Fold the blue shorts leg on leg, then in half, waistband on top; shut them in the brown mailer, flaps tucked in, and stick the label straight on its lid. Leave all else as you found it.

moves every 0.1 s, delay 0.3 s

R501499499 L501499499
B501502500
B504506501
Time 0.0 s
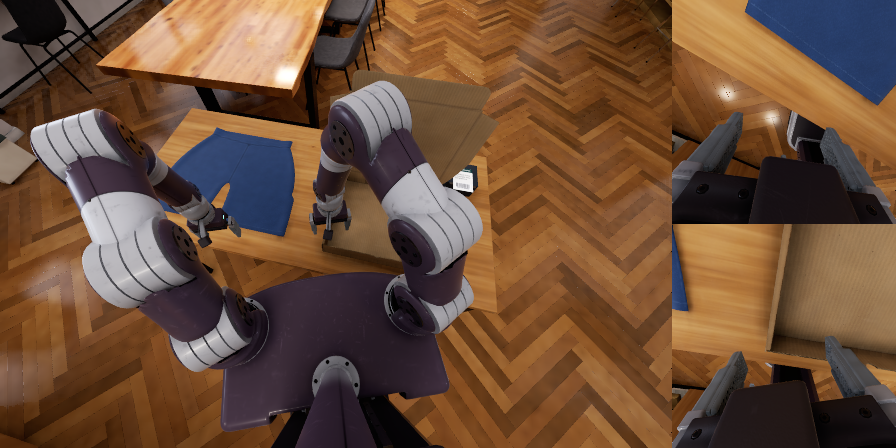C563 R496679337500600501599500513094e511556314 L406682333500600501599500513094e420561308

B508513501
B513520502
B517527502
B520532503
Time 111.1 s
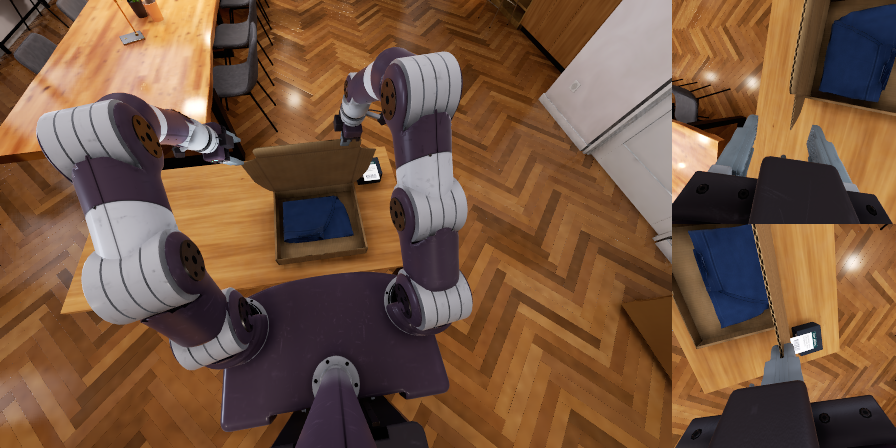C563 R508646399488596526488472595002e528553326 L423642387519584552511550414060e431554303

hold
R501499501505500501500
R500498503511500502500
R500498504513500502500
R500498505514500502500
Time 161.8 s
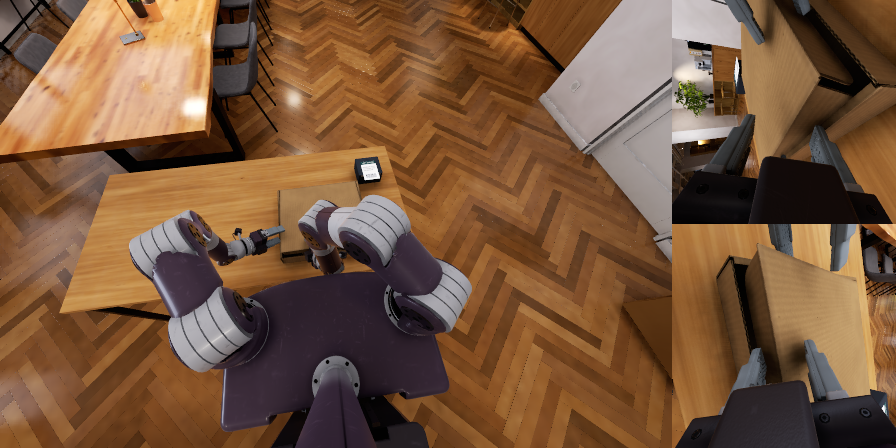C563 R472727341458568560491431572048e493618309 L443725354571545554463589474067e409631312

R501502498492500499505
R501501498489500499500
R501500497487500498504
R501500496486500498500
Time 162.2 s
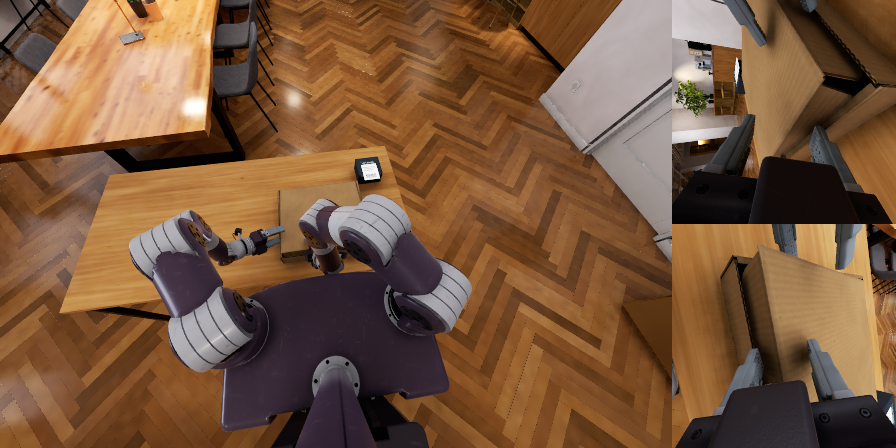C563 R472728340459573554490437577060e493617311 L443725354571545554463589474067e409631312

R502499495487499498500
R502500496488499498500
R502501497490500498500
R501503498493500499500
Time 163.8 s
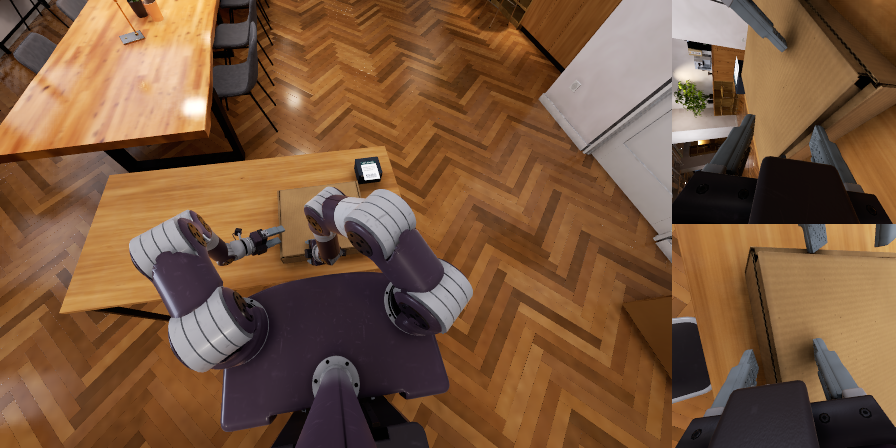C563 R472735337461585536488457589067e496617316 L443725354571545553463589474067e409631311

R500504499501500501500
R501503499
R501502500500500500500
hold
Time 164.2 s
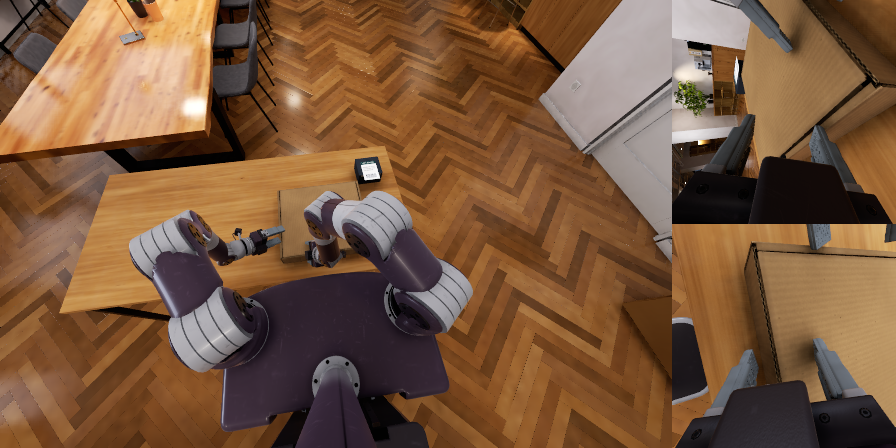C563 R472737337460583538489454588068e495619315 L443725354571545553463589474067e409631311

R501501500500500500500
hold
R500501500
hold
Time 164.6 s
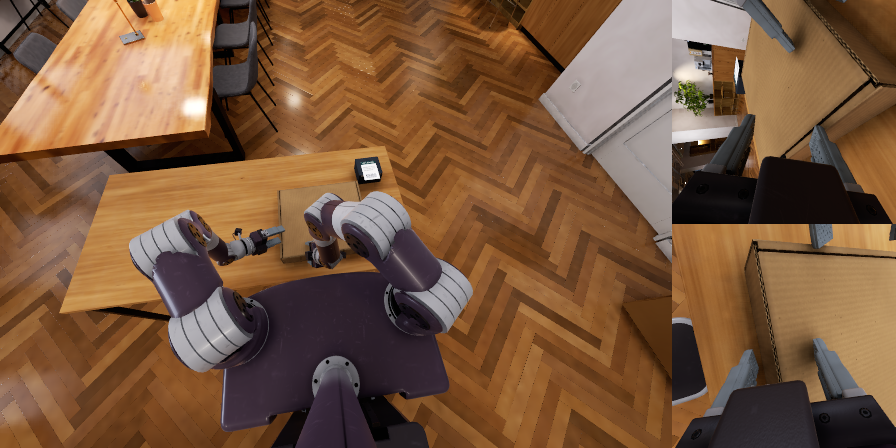C563 R472738337460583539488453588067e495620315 L443725354571545554463589474067e409631312

hold
R501498499 L501502499
R501495499 L500499499
R501491498 L499495499
R501487498 L497491498
R501485497 L497487498
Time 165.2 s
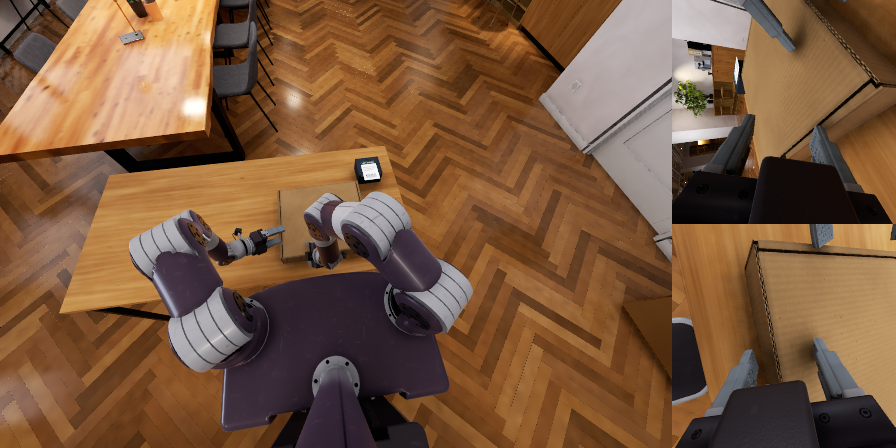C563 R472737337460583539488454588067e495619314 L443724353571545553463589473068e409630311

R501483498500500500496 L498486498500500501496
R503483500501500500500 L499486499500501501500
R506482502503501500500 L499486501500501501496
R510480506505501500496 L499485502500502501500
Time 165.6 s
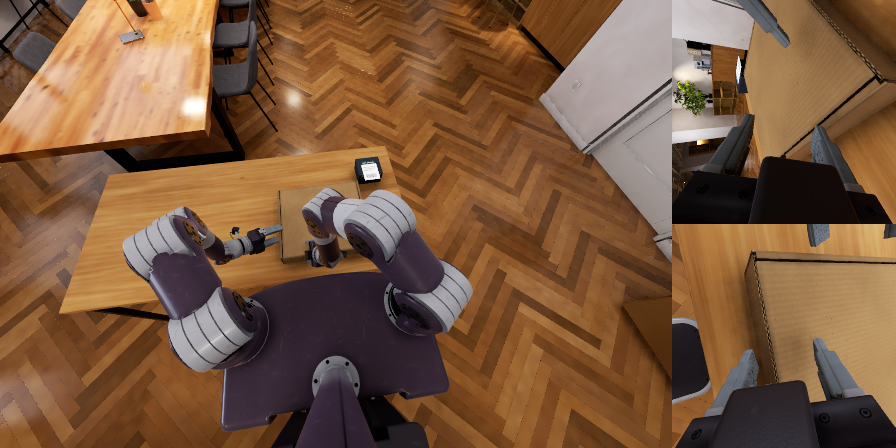C563 R473731336460583538488454588067e495613314 L442720353571546553462589473064e408625311

R513477509507501500500 L499483503500503501496
R516477511508501501496 L499482504499504502500
R517477512509501501500 L499481504499505503496
R519478514510502500496 L498480506499506503500
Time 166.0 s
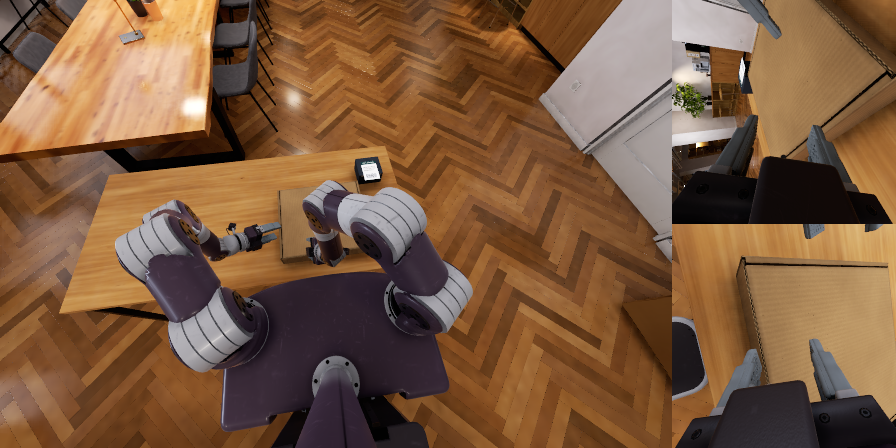C563 R476722339461581544489448585059e497606314 L441714354571548551460588474056e408619312

R519479515510502500500 L498479507498506503496
R520481516510502500500 L498479507498507503500
R522483519510502501496 L498478507498507504496
R526484523511502501500 L498477508498507504500
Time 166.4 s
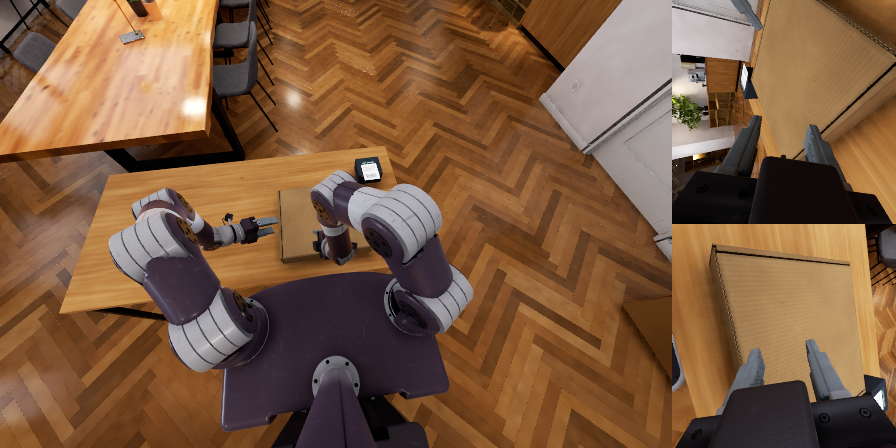C563 R483713344462574555491437577051e502601316 L440705356573552545454585475048e408609314

R528484527511502500500 L498478508498508504496
R531483530512503500500 L498478509498508504500
R533482534513503501500 L498478509498508504496
R534482536514502501500 L498479508498508504500
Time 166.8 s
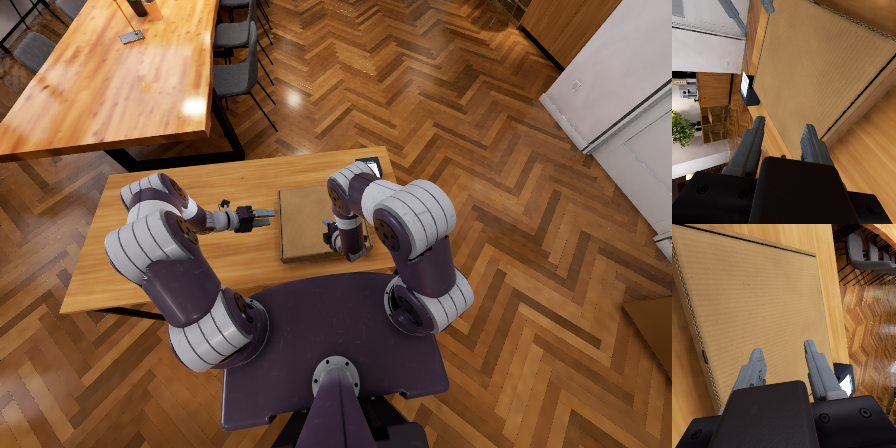C563 R494706354463565567493427568047e512599321 L438696360574558535447582478040e410600316

R536483538514502500496 L498480508498508504496
R537483539514503500500 L498480509499508504500
R538483540514503500500 L498481508499507504496
R537483540514503501500 L498482507498506504500
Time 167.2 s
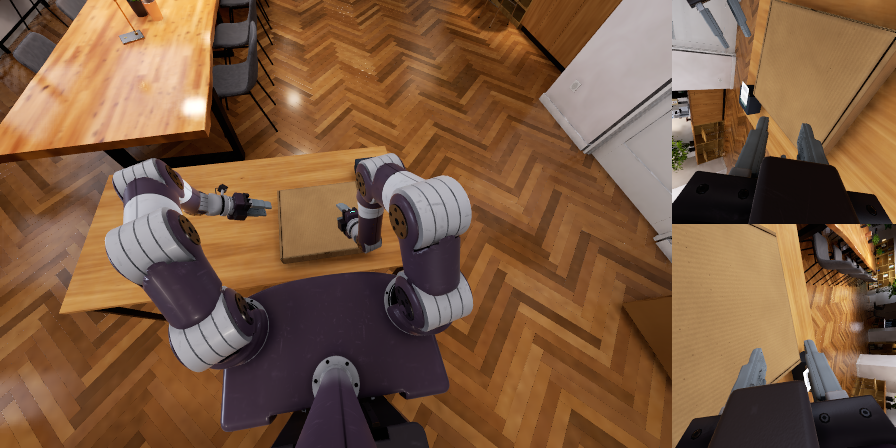C563 R508699369465550579496415552043e527600327 L437688364574563525439578482032e412592318

R538483540514503501500 L499483506498506503496
R536485538513503500500 L498485506499506503500
R534485537513503500497 L498487505499505503496
R532486535512503500500 L499489504499504502500
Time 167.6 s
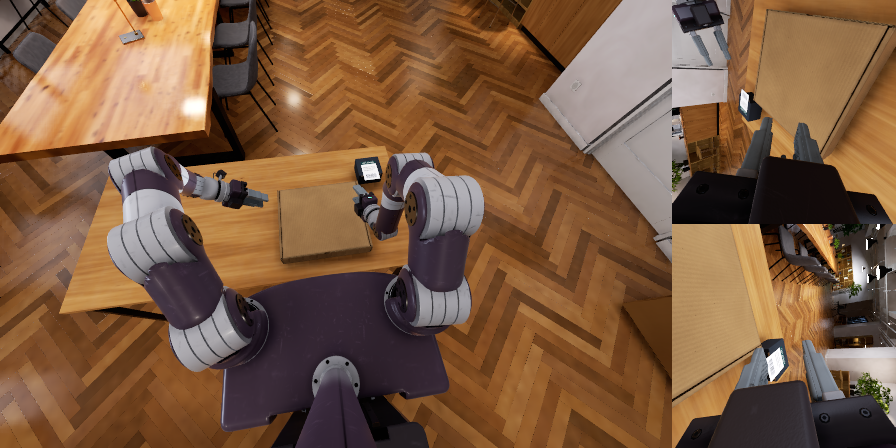C563 R524692386468533589498406534043e543603330 L436680367572568516434574487024e414587319

R530487533511502500500 L499491504499504502496
R527488530510502501500 L499494502
R524490526509502501497 L500496500500502500496
R520491521507502500500 L500498499500501500500
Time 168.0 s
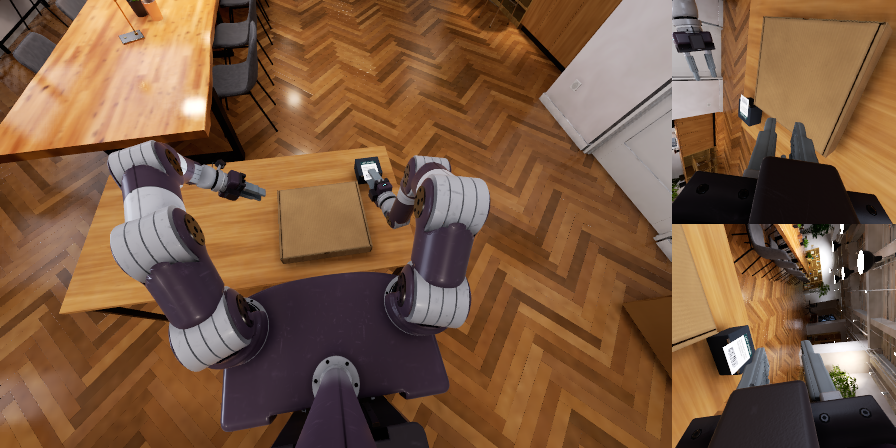C563 R538686401471517594498401517040e552609332 L435676370570571510430571490016e416585320

R515493517506502500500
R511495512504501500500
R506497506502501500500
R503497503
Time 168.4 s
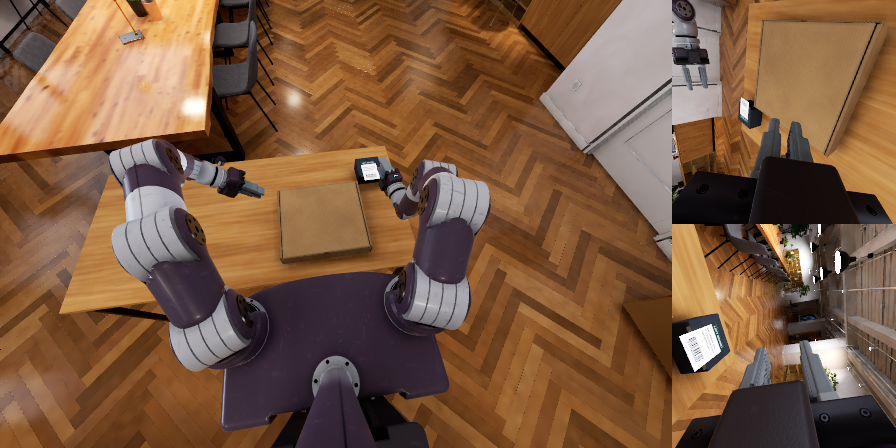C563 R547683411473506596499400506037e557614333 L435675370570571509429570491012e416585320

R500498500501500500500
hold
hold
hold
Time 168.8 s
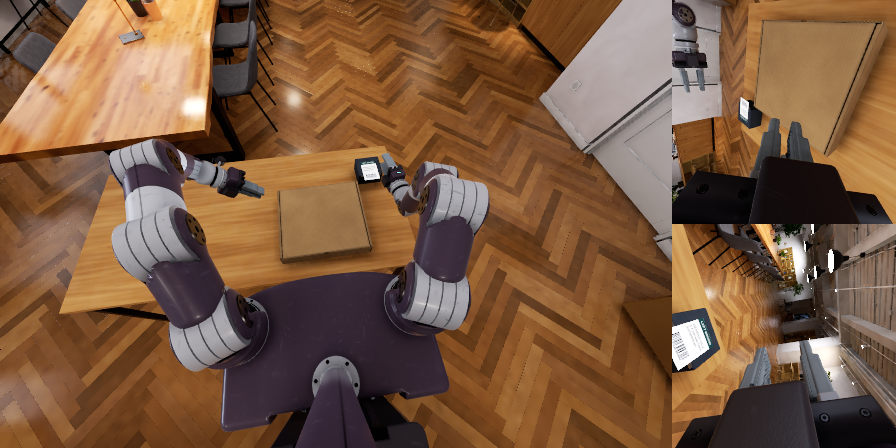C563 R549682413473503596499400503037e558615333 L435675370570571509430570491012e416585320

hold
hold
R499499499
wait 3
R500501498 L500500499
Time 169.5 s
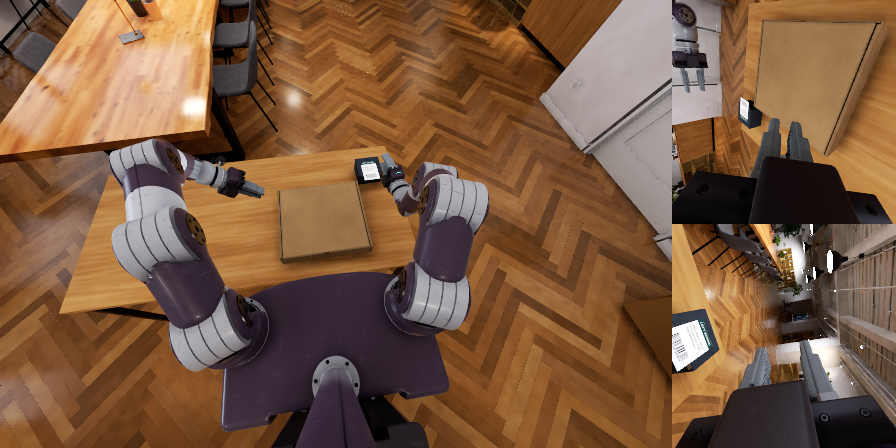C563 R548682413473503596499400503037e558615333 L435675370570571509430570491012e416585320

R500505498e499506500 L500504499e500507501
R500510499e499512500 L501511499e500513501
R500517499e499518501 L501517499e500519501
R500522499e500523501 L500521499e500523501
R500526499e500527500 L500526499e499527501
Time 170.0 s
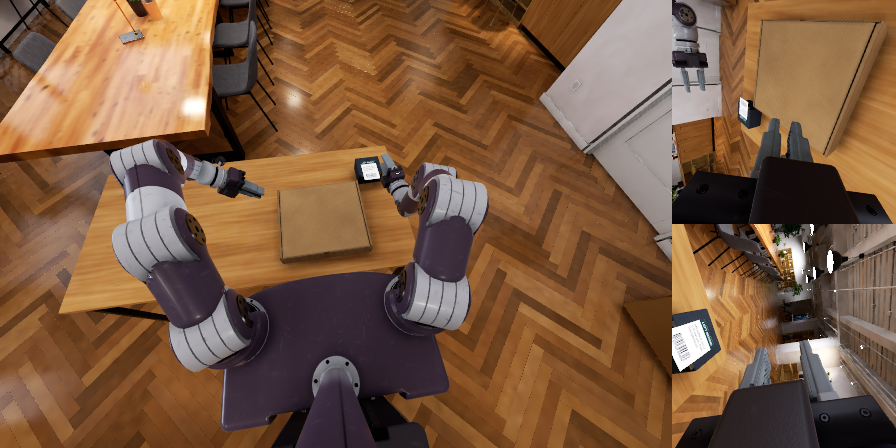C563 R548683413473503596499400503037e558616334 L435675370570571509430570491012e416586321

R500524499e499526500 L500525499e500527501
R500522499e499524500 L500523499e500525501
R500521499e500523500 L500521499e500523501
R500521499e500523500 L500521498e500523501
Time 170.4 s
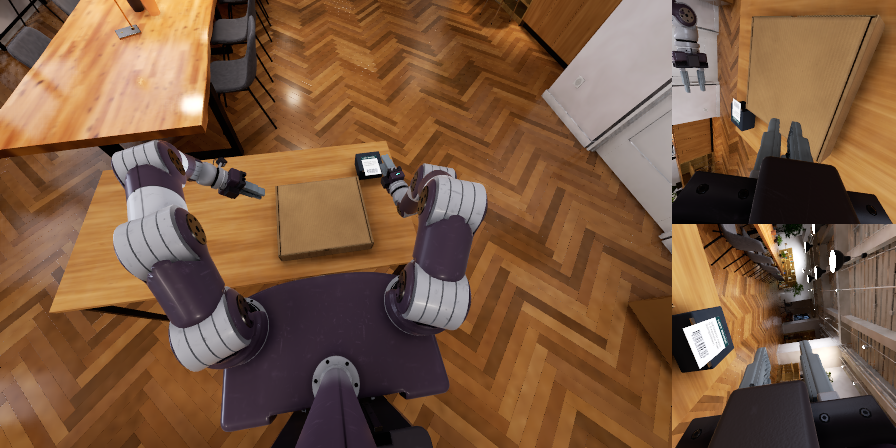C563 R548684413473503596499400503037e558617333 L435677370570571509430570491012e416586321

R500520499e500521501 L500520499e500522500
R500520499e500521501 L500520499e500522500
R500520499e500522500 L500520499e500522501
R501518499e500519500 L500518499e500520500
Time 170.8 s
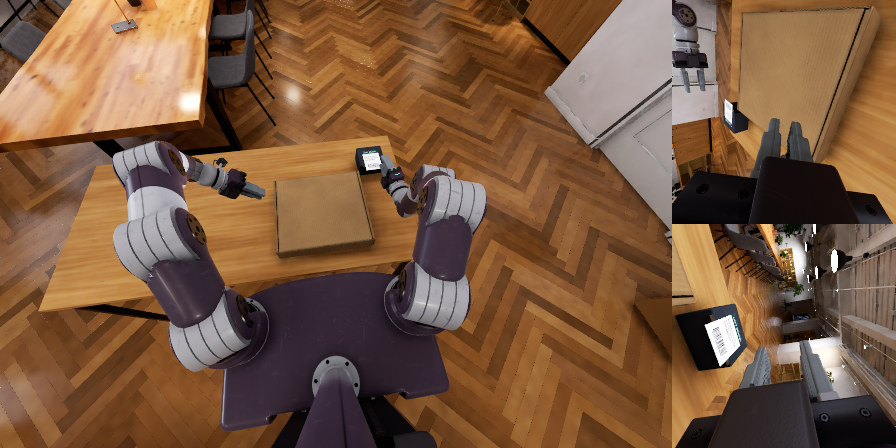C563 R548684413473503596499400503037e558616334 L435677370570571509430570491012e416586321

R500518498e500519500 L500518499e500520500
R500518499e499520500 L500518499e500521500
R500519499e499521500 L500520499e500522500
R500519499e500520500 L500519499e500521500
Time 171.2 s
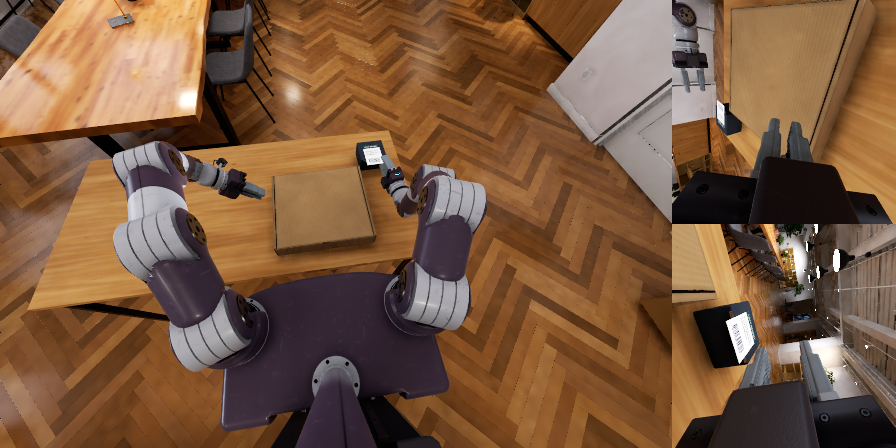C563 R548684413473503596499400503037e558617334 L435677370570571509430570491012e416587321

R500518499e500519500 L501518499e500520500
R500514499e500516500 L501514499e501518499
R500509499e500511500 L500509499e501513499
L500503498
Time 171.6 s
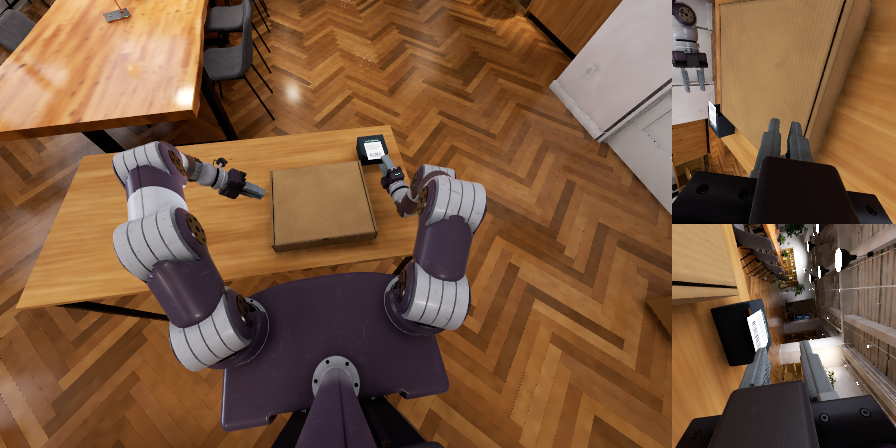C563 R548684413473503596499400503037e558617334 L435677370570571509430570491012e416587321

R500500499
L500500499
hold
hold
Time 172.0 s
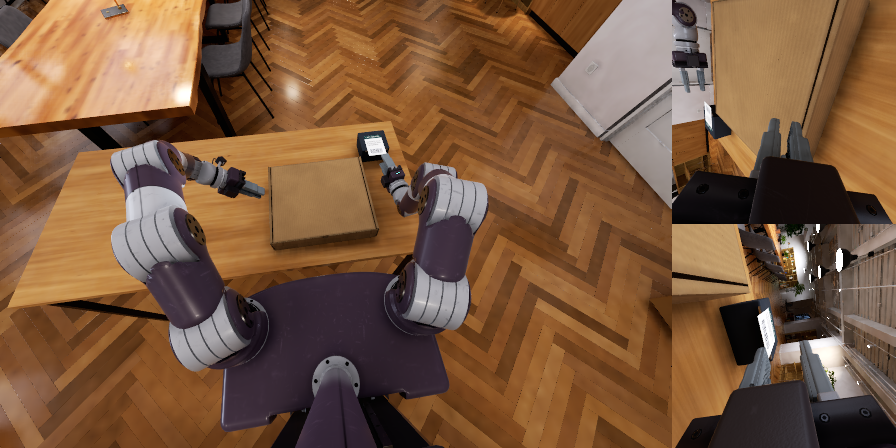C563 R548683413473503596499400503037e558616334 L435675370570571509430570491012e416586320

R500501500500500500497
R500503502500500500496
R499506505
R498508508
